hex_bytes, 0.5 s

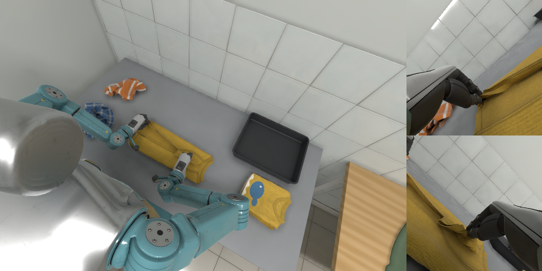R -13 861 338, 25 82 51, 36 -57 74, 0, tips 14 44 124, 22 51 126, 5 43 123. L -242 879 545, 25 82 51, -37 57 -74, 0, tips 14 -38 125, 22 -50 126, 3 -49 125. Base. Camera 1692, 6 88 47, 100 -7 0

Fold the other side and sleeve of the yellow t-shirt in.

8096E483177F803800FFF8008008008008008008008008007FD8467FA8698037FCFFF800800800800800800800800800800800800
